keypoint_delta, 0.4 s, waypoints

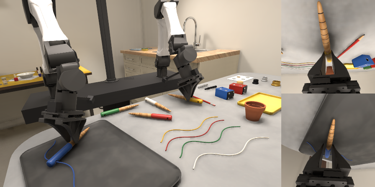R -229 288 415, -13 91 -40, 95 0 -30, 27. L 206 291 693, 36 88 -32, 67 0 74, 19. Camera 312, -2 34 94, 100 6 0

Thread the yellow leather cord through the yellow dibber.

R494470510500500492528498498 L468471475499499498507499504
